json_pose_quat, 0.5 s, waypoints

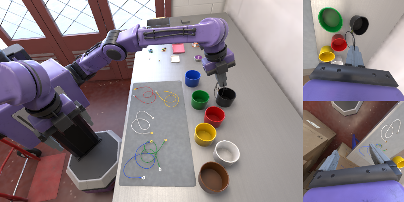R 424 18 223, 0 0 -100, 0 100 0, 94. L 664 508 178, 33 15 -93, 64 68 34, 2. Camera 770 28 611, -47 44 -77, 75 65 -10
{"right": {"position": [0.424, 0.018, 0.223], "rotation": [0.000, 0.001, 1.000, 0.000], "gripper": 0.094}, "left": {"position": [0.664, 0.508, 0.178], "rotation": [0.126, 0.373, 0.909, 0.137], "gripper": 0.002}}

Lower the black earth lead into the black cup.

{"right": {"position": [0.423, 0.018, 0.223]}, "left": {"position": [0.691, 0.568, 0.176], "rotation": [0.168, 0.444, 0.846, 0.242], "gripper": 0.000}}
